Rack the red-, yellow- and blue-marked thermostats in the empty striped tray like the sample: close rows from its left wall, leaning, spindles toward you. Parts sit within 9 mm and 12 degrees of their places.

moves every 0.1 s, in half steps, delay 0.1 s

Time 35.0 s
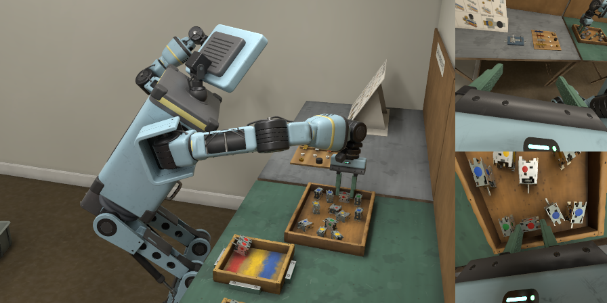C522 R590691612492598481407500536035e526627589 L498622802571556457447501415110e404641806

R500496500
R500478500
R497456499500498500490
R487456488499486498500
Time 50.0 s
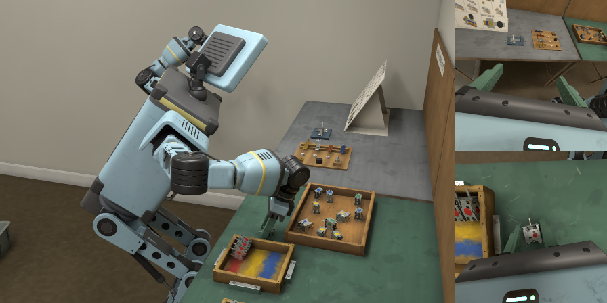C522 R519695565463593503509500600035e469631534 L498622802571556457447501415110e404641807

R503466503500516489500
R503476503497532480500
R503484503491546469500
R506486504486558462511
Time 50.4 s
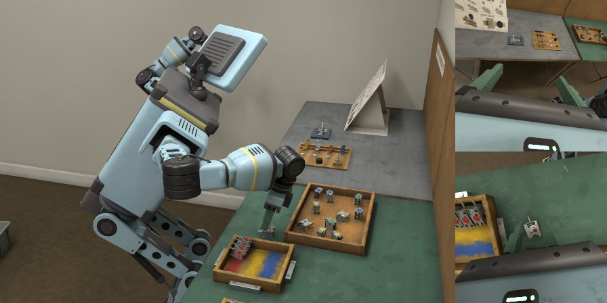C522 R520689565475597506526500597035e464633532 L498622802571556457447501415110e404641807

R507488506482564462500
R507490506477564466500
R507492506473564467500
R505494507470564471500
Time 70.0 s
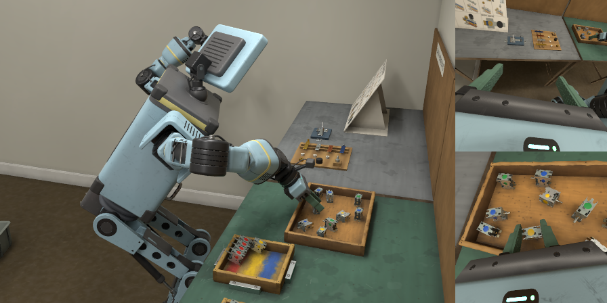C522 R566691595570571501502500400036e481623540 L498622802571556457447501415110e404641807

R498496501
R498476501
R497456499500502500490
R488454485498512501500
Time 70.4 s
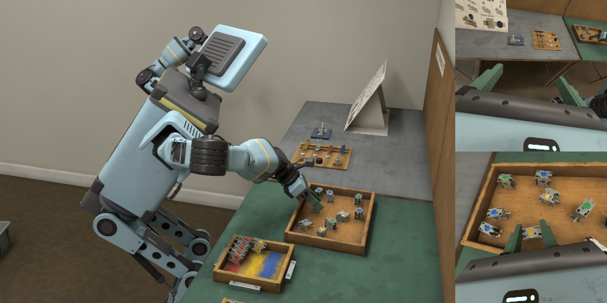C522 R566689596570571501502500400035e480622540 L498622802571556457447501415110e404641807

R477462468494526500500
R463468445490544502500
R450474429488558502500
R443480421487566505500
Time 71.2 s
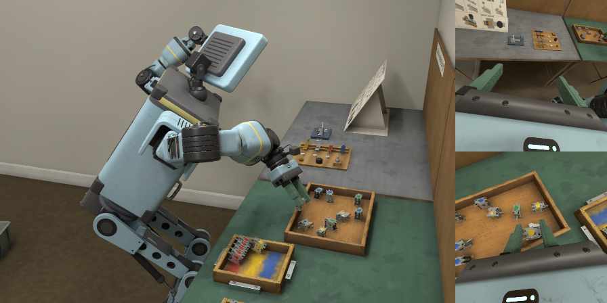C522 R549676571548570447438485423035e476614542 L498622802571556457447501415110e404641807

R439494416490568514500
R437496416493570515500e500478513
R438500418495570515500e499460522
R438500418495568515500e501454527
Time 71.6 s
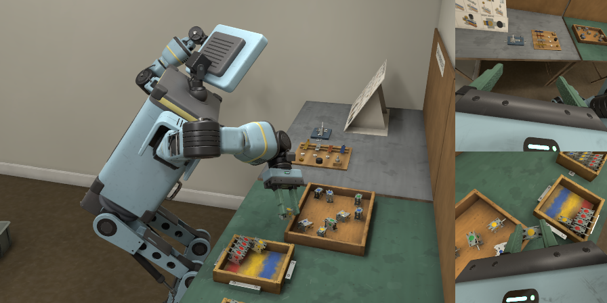C522 R535674552507569428410473465035e476611544 L498622802571556457447501415110e404641807

R438502418497568516500e503458526
R443506427501562515500e506468523
R449510438502552512500e506488511
R463510458501536508500
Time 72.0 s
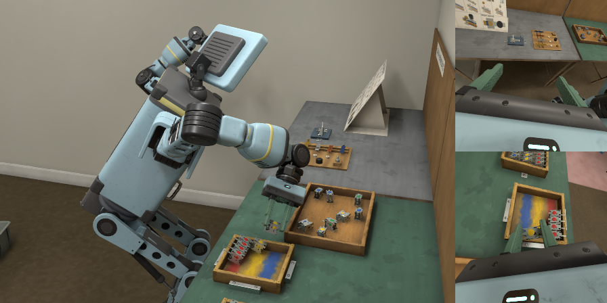C522 R522675535464566434408463513035e477602549 L498622802571556457447501415110e404641807

R479512478500520504500
R490508491
R494506496500502500500
hold
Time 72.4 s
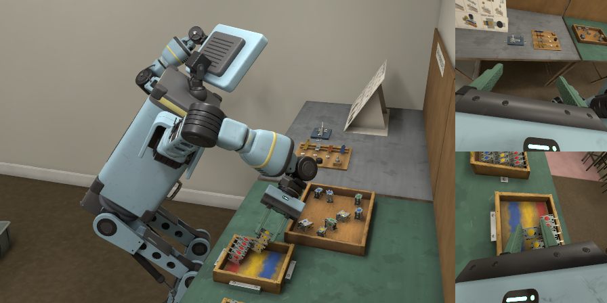C522 R516677529450565442413459529035e477604548 L498622802571556457447501415110e404641807

hold
hold
R496512500
R489524500498502501500
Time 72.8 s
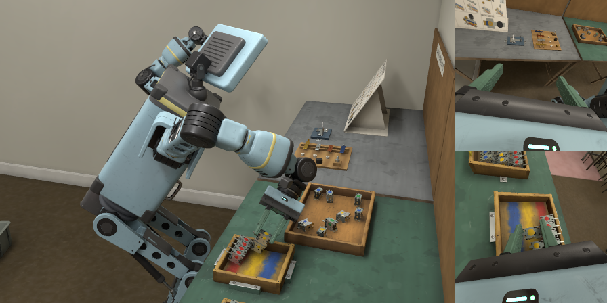C522 R516677529450565442414459529035e477604548 L498622802571556457447501415110e404641807

R484534502
R485536506501500502500
R488532509
R490526508
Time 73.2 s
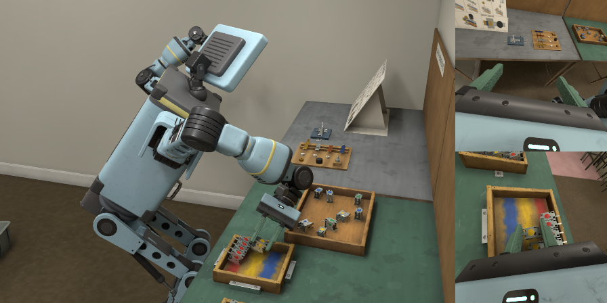C522 R512685529449564442414459530035e478607546 L498622802571556457447501415110e404641807

R494518507
R497510503500500500510
R499504503500500500506
R498502501
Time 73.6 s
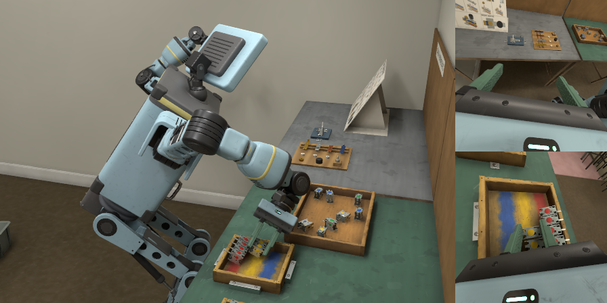C522 R511688530449564442414459530037e479608546 L498622802571556457447501415110e404641807

hold
R502498499
R508482497
R518466498501498497500
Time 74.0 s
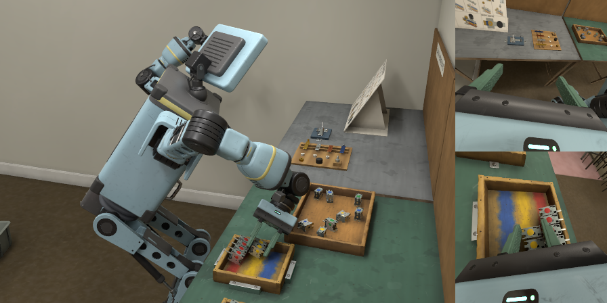C522 R511688530449564442414459530041e479608546 L498622802571556457447501415110e404641807

R532462507500486494500
R547464517498470490500
R563470528501454485500
R574478539504442482500
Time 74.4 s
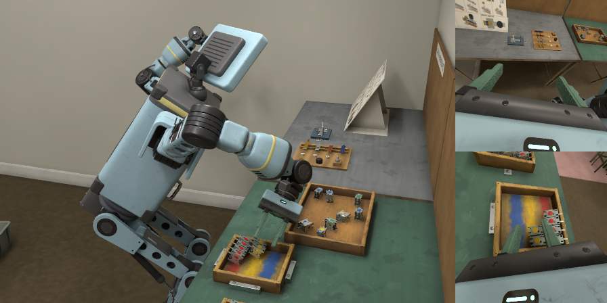C522 R518681532459566437410462520041e478604548 L498622802571556457447501415110e404641807

R578484544506436481500
R579488546508434480500
R579494546510434481500
R577498546513434483500
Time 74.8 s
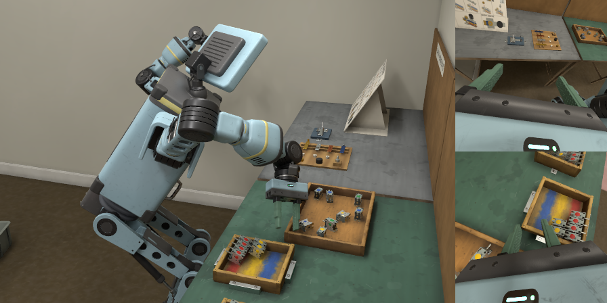C522 R535677541500572430407476474041e474601549 L498622802571556457447501415110e404641807

R577502546516434486500
R574506545517436487500
R568512539516444490500
R556516531514454491500
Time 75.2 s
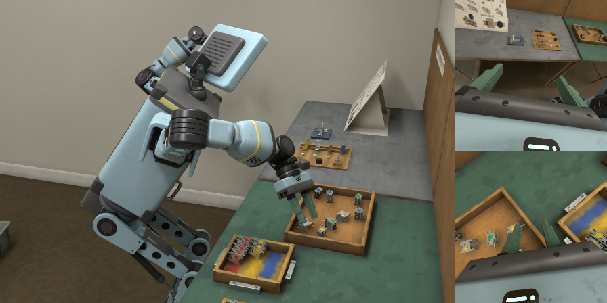C522 R552677552540577449429490430041e468606543 L498622802571556457447501415110e404641807

R539516520511468494500
R520514508506484498500
R510512503502494499500
R503508501
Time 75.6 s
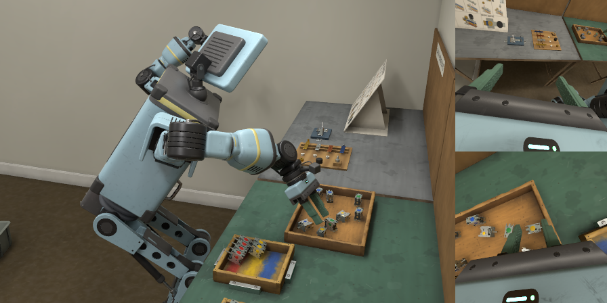C522 R561680556553578467449498414041e467612540 L498622802571556457447501415110e404641807

hold
hold
hold
R504518494503500501500
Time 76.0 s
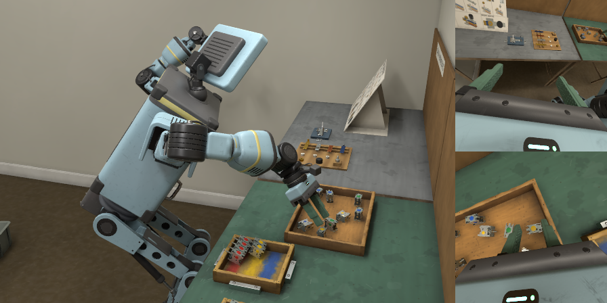C522 R561681557554578467449499414041e468612540 L498622802571556457447501415110e404641807

R509536490
R509540490
R507532495
R504520499
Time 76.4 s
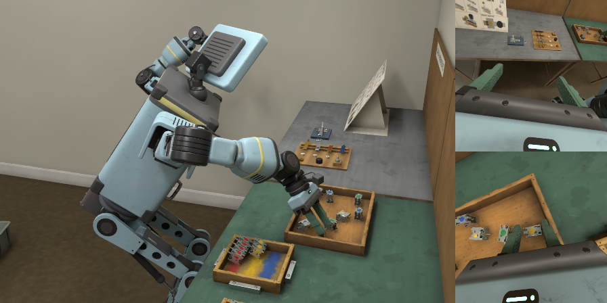C522 R563688555553578468449499414041e470614540 L498622802571556457447501415110e404641807

R502510499499500498488
hold
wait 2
R500498500
R498478501501500502490
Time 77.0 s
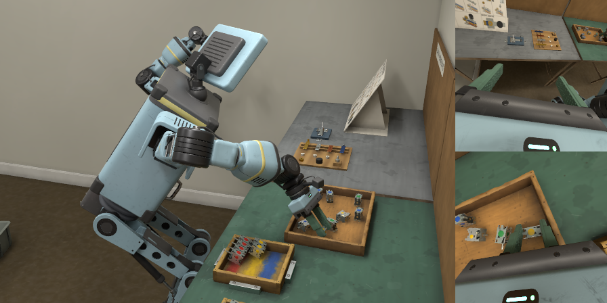C522 R563690555554578468449500414035e471616539 L498622802571556457447501415110e404641807

R497454497
R485450488496512501500
R469458479493526505500
R449464465490544508500
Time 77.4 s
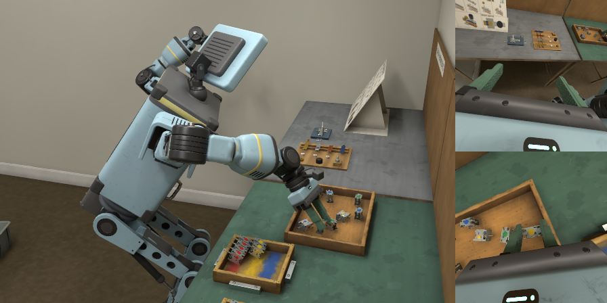C522 R562683554552578465446499416035e468613540 L498622802571556457447501415110e404641807

R431470451488558513500e503456525
R422478445489566517500
R420482444489568517500
R420488444490568519500
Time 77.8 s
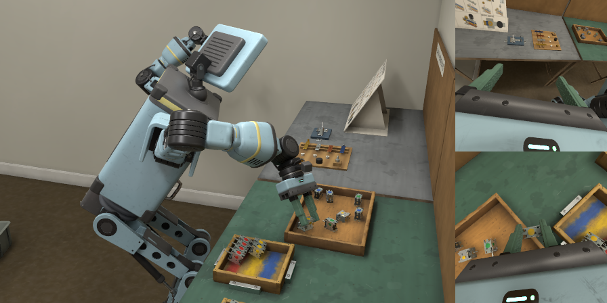C522 R548676544527578443418487444035e468605544 L498622802571556457447501415110e404641807

R417492443493568522500
R418498445497568520500
R419500447499566520500
R423506452501560519500
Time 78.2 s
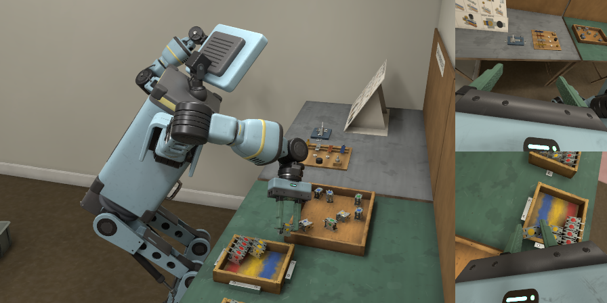C522 R530674532484575436404472492035e470602547 L498622802571556457447501415110e404641807

R432510461502552516500
R454512474500534513500
R474512488500518506500
R488510496
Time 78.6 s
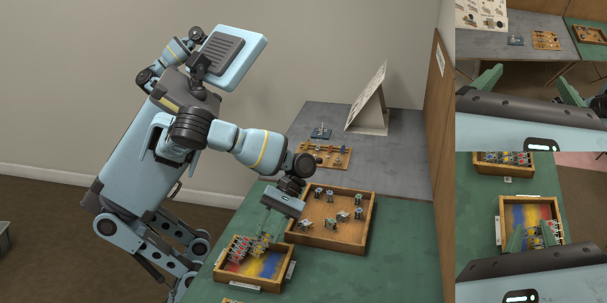C522 R516675523453572449412461527035e471604545 L498622802571556457447501415110e404641807

R495506498500502500500
hold
hold
hold
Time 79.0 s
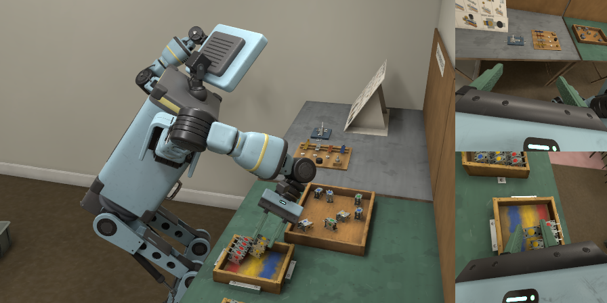C522 R514677523451572451413461530035e471605545 L498622802571556457447501415110e404641807

R494514502
R486528503
R484536504
R486536507
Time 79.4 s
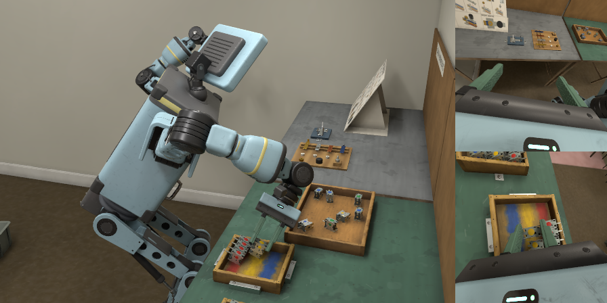C522 R512681523451572450413461530035e470606544 L498622802571556457447501415110e404641807

R488534509
R490526508
R494516507
R498510505500500500510
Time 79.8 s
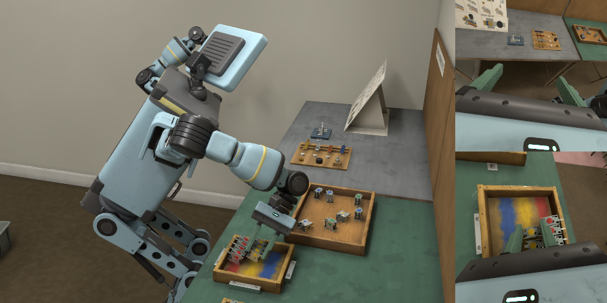C522 R509688525451572450413461529035e470609542 L498622802571556457447501415110e404641807

R499504503500502500506
hold
hold
R502498499
R508484497
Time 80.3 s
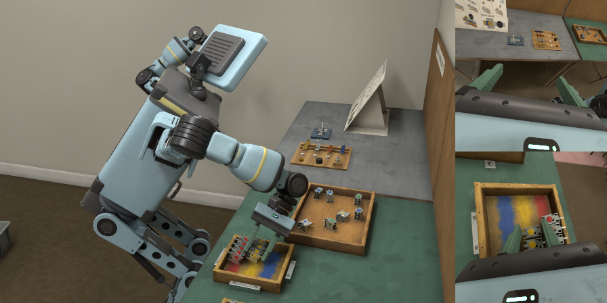C522 R509688525450572451413461530041e471609542 L498622802571556457447501415110e404641807

R515470499500498500500
R528468513499490498500
R543470529496482495500
R561476550495472491500
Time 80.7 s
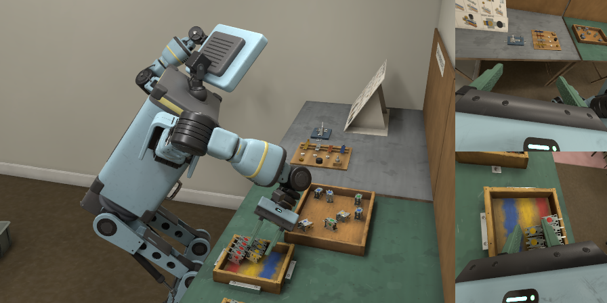C522 R514683527454572448411462526041e473605545 L498622802571556457447501415110e404641807

R575480566494464489505
R580484573495460487500
R581488575496460484500
R581492577496460484500e537496525
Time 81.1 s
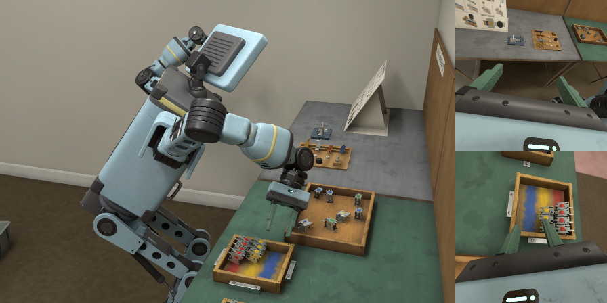C522 R528679539473572436405469505046e480601551 L498622802571556457447501415110e404641807

R580494577499460485500e535512513
R581496577501458485500e534522505
R581498575501458485500e536526504
R581500577501458485500e536526506
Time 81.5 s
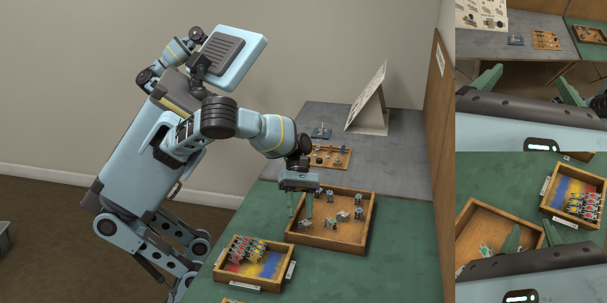C522 R549677559506573432406481472046e490603556 L498622802571556457447501415110e404641807

R581502577503458484500e536530506
R581504577505458483500e534524511
R580508573505458485500e532524512
R570510564506464487500e530532506
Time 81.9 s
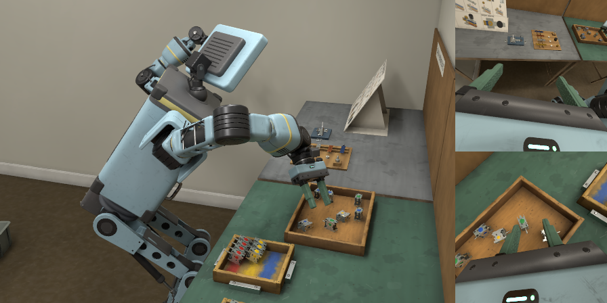C522 R564678574531572438416491446046e497607558 L498622802571556457447501415110e404641807

R557512550505470490500
R539514530504480492500
R523512515502490495500
R510508505
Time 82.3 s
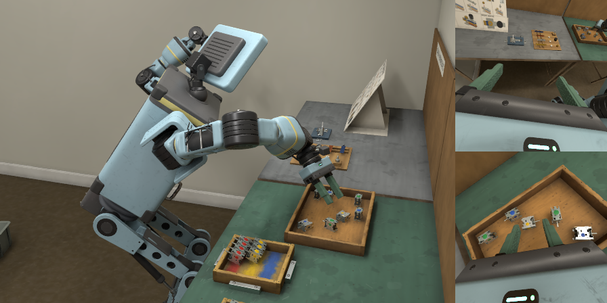C522 R577681586550571450430499428046e502612560 L498622802571556457447501415110e404641807

R504506499500498500500
hold
hold
R500500500
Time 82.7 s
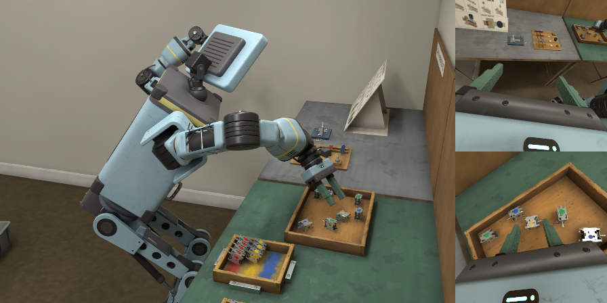C522 R578682586551571451431499427046e503613560 L498622802571556457447501415110e404641807

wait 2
R504514499
R509528495e510528492
R508532493e510540486
R508532493e507532489
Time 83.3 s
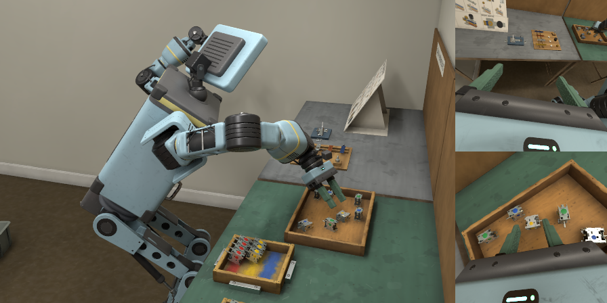C522 R579685586551571451431499427046e504615560 L498622802571556457447501415110e404641807

R506532493e508520497
R505528496
R503520497
R503512497500498500483
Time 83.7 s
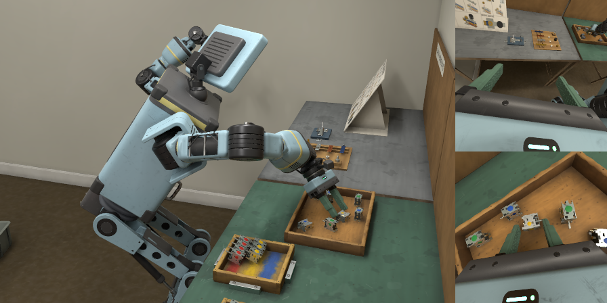C522 R580692585551571451431499427046e506621559 L498622802571556457447501415110e404641807

hold
hold
hold
R498496501
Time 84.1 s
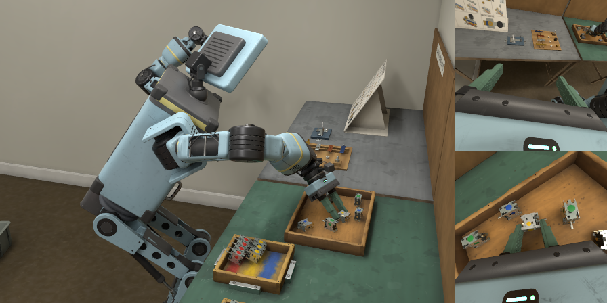C522 R581693584551571451432499427035e506621559 L498622802571556457447501415110e404641807

R498476501
R497456499501502502490
R486452486503510508500
R473460472508520516500
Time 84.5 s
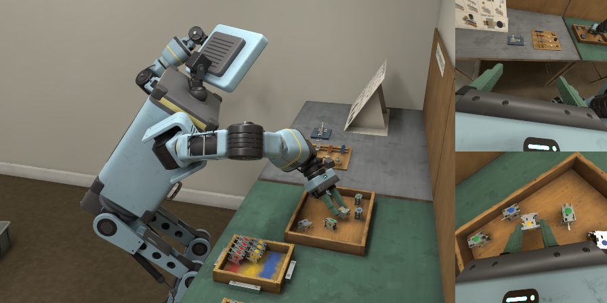C522 R580689584551571451431499427035e504619558 L498622802571556457447501415110e404641807

R453468453515532529500
R437472438523544539500
R430476430528548541500
R427480429532548540500
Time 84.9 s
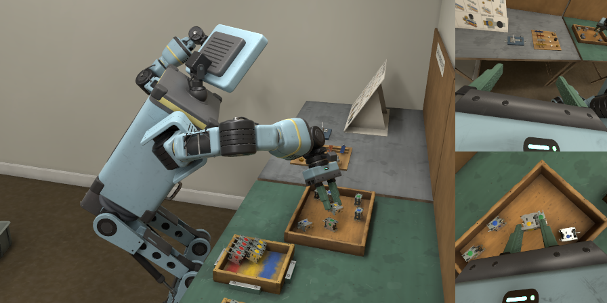C522 R571681574523584451417491445035e499616555 L498622802571556457447501415110e404641807

R428484431537548536500e465522464
R427488429540550532500e462530461
R426490427541548530500e458532460
R428490431541546525500e453524464
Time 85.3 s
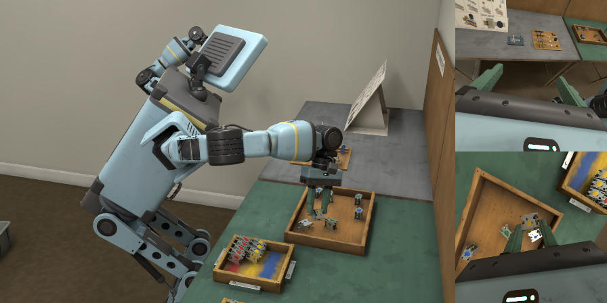C522 R553677557480596480406476477035e488621544 L498622802571556457447501415110e404641807

R428492433544548520500e450518467
R428492433546548515500e446518469
R430496432547546511500e441532468
R433496435545544507500e444544469
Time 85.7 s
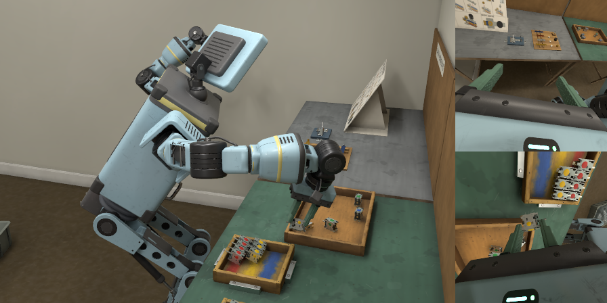C522 R538675543468593518406467500035e479624539 L498622802571556457447501415110e404641807

R438498442540540504500e448542474
R445500450534534500500e454532481
R449502455531530497500e458520485
R455504459528528496500e464512490
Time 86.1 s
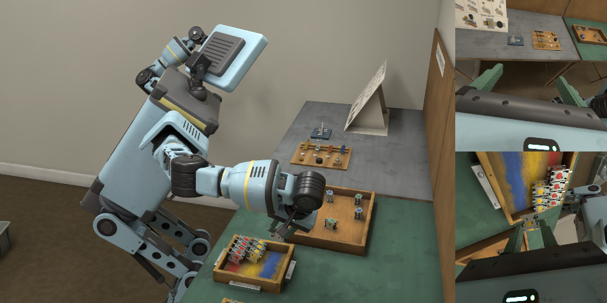C522 R525674530477581555409462518035e467633533 L498622802571556457447501415110e404641807

R458506462526526497500e468508495
R463508469522522496500e473506495
R473508478516516496500e478506498
R483508489509510497500e486504497
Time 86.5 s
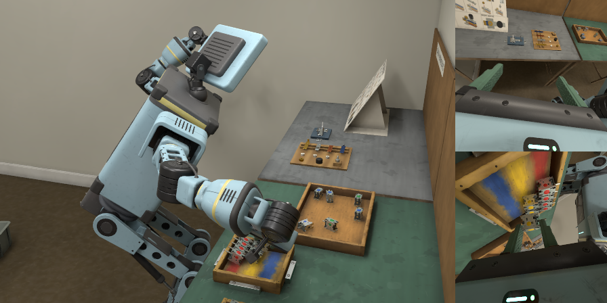C522 R515676522493568573412461528035e460636531 L498622802571556457447501415110e404641807

R490508497
R496504500
hold
hold
